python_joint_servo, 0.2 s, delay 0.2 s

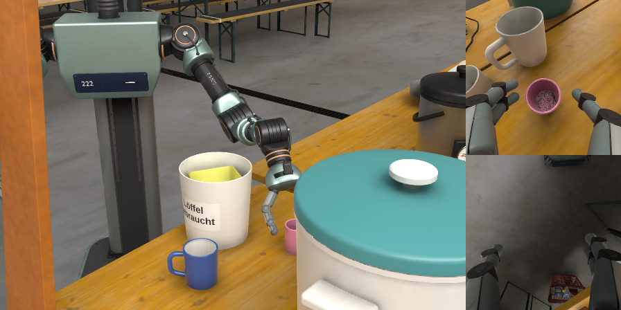R joints 57 0 59 0 -115 -90, 656 -237 83, 0 0 -100, 0 100 0, 126, tips 0 -75 146, 12 74 147, -12 74 147. L joints 38 28 71 19 -66 83, 730 496 74, 68 18 -71, 10 -98 -15, 85, tips 0 55 146, 12 -47 146, -12 -47 146. Torso joints 581. Camera 1894 291 771, -91 5 -40, 6 100 -1
right.servo_j([0.993, 0.000, 1.022, 0.000, -2.014, -1.571])
right.gripper.move(0.126)
right.move_thumb(0.000, -0.075, 0.146)
right.move_index(0.012, 0.074, 0.147)
right.move_middle(-0.012, 0.074, 0.147)
left.servo_j([0.668, 0.492, 1.231, 0.336, -1.152, 1.447])
left.gripper.move(0.085)
left.move_thumb(0.000, 0.055, 0.146)
left.move_index(0.012, -0.047, 0.146)
left.move_middle(-0.012, -0.047, 0.146)
torso.move(0.581)

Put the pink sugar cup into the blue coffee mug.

right.servo_j([0.993, 0.000, 1.021, 0.000, -2.013, -1.571])
left.servo_j([0.666, 0.493, 1.232, 0.336, -1.150, 1.448])
left.gripper.move(0.074)
left.move_thumb(0.000, 0.048, 0.146)
left.move_index(0.012, -0.044, 0.147)
left.move_middle(-0.012, -0.043, 0.146)
